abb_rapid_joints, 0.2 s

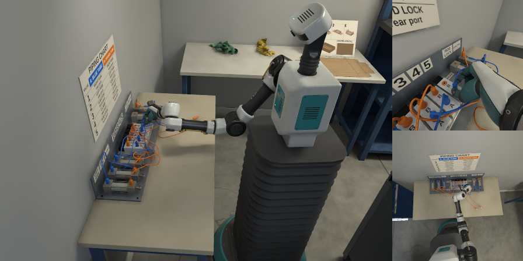R joints 29 -2 70 -44 -61 101, 644 -309 936, 61 2 -79, 16 -98 10, 3, tips 16 34 124, 17 58 125, 7 45 63, -10 43 56, -22 42 50. Torso joints 399. Base. Camera 467 962 1864, -6 -79 -61, -100 6 2
MoveAbsJ [29.2,-2.0,70.1,-43.8,-60.9,101.0], vmax, fine, tool0;
g_MoveTo 2.6;
Set_thumb [15.6,33.6,123.8];
Set_index [16.7,57.6,125.2];
Set_middle [6.9,45.0,62.8];
Set_ring [-10.1,43.4,55.8];
Set_little [-22.0,42.3,50.5];
Set_torso [399.2];
Set_base [0.0,0.0,0.0];

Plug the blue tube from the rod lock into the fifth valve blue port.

MoveAbsJ [29.1,-2.0,69.8,-43.9,-60.7,101.2], vmax, fine, tool0;
g_MoveTo 0.0;
Set_thumb [15.6,42.9,120.8];
Set_index [17.8,48.3,122.1];
Set_middle [6.8,45.0,62.8];
Set_ring [-10.2,43.6,55.7];
Set_little [-21.7,42.3,50.4];
Set_base [-0.1,-0.1,0.0];
